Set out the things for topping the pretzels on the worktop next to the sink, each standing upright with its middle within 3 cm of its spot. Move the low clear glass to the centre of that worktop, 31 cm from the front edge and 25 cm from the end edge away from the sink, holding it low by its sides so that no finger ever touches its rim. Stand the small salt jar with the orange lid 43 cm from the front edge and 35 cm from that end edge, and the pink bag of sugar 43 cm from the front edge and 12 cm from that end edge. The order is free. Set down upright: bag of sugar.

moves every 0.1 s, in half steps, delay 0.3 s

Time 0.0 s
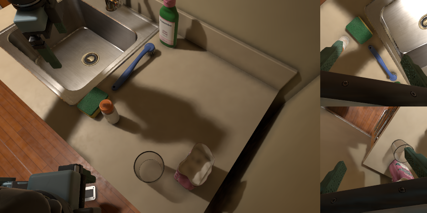C563 R472589245500600500489500599110e458548171 L436597341501600500490500599110e368551378

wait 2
L502502504498500499500
L506504509496498495500
L512508515494496491500e489522510
L519512519490496489500e488528511
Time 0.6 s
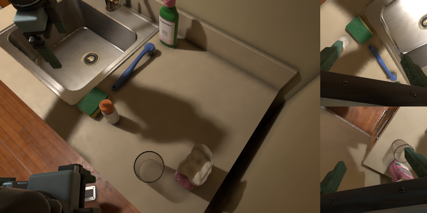C563 R472589245500600500489500599110e458547171 L436597342501600500490500599110e368552378

L523516524490496486500e488540516
L527520524486496484500e488552519
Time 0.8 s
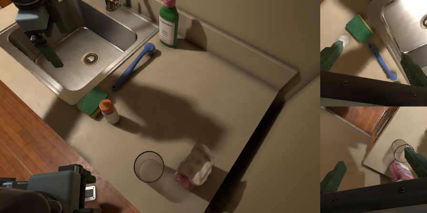C563 R472589245500600500489500599110e458548171 L437598343503600498489502599110e368553379

L532526524486496482500e493560519
L539532524484498481500e497568520
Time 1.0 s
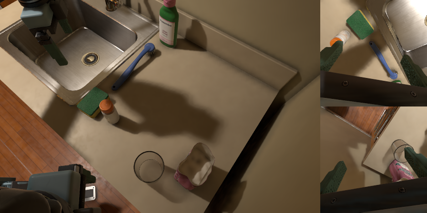C563 R472589245500600500489500599110e458548170 L439599345507600494488507599110e367556380

L547534520484498481500
L556540511485500479500
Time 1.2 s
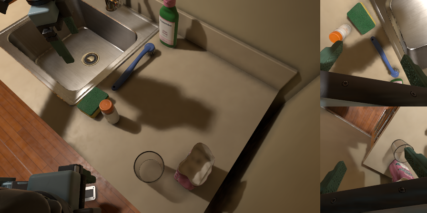C563 R472589245500600500489500599110e458548170 L443602348516598488487515598110e365565383

L564542502486504477500e525586513
L571544492486506477500e534588509
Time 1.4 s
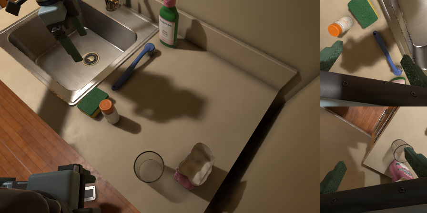C563 R472589245500600500489500599110e458547170 L448606350523595481487522597110e365573385

L579544479486508477500e548580502
L585540461489512477500e559574496
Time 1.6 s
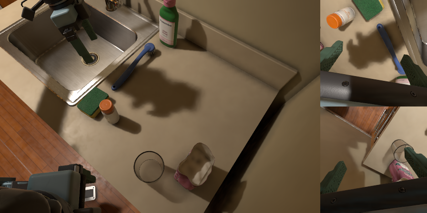C563 R472589245500600500489500599110e458548170 L455611351531592476491528595110e368582387

L590534445493516477500e569564491
L592528432496518476500e579556483
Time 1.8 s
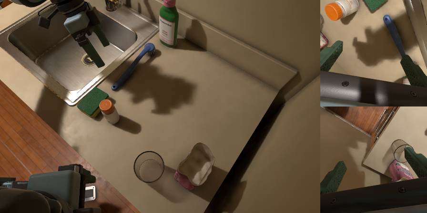C563 R472589245500600500489500599110e457547170 L464615349538587469496534594110e373592387

L592520420499522476500e582544478
L589516409501524475500e588534472
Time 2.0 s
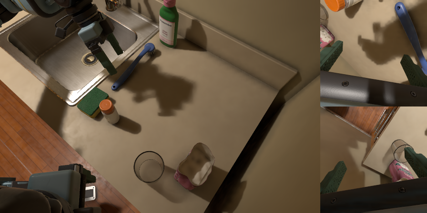C563 R472589245500600499489501599110e458548171 L474619343543583464505537593110e381599386

L584506402506524475500e588522468
L575498398508524476500e586512464
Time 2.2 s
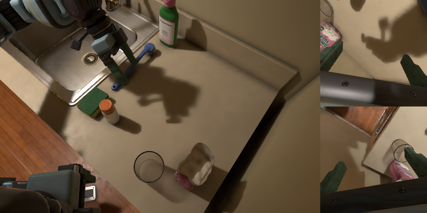C563 R472589245500600500489500599110e457547170 L484622334547579460516537591110e390605383

L565492395510524476500e583502462
L556490398512524477500e576494460
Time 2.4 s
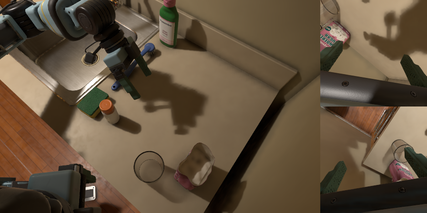C563 R472589245500600500489500599110e458547171 L493622324550575457528533590110e401607380

L547486405514522478500e569486461
L540486412513520480500e561482462
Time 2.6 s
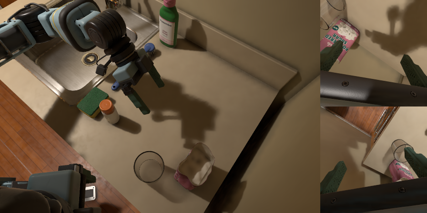C563 R472589245500600500489500599110e458548171 L501622312552572455539527588110e410608375

L532488421513518482500e551482468
L525486433512516484500e545480469
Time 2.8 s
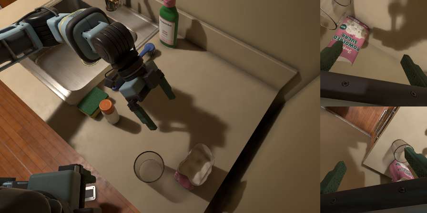C563 R472589245500600500489500599110e457547170 L506620301554570454549518585110e418606371

L517488447511514486500e534482476
L511492460507510488500e523486481
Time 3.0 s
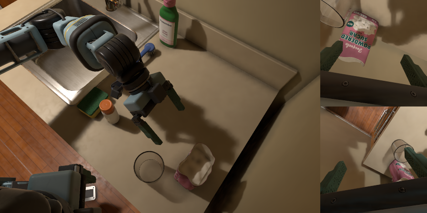C563 R472589245500600500489500599110e458548171 L510619292556569453556511582110e424604367

L507494474504506493500e515490488
L504496486502504497500
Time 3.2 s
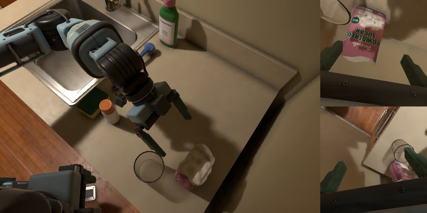C563 R472589245500600500489500599110e458548171 L511618286557568453561504579110e428602364

L502500497
hold
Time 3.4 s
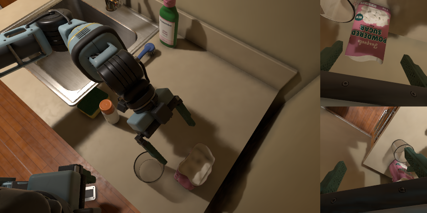C563 R472589245500600500489500599110e457547171 L512617283557567453563501578110e430601363

hold
hold
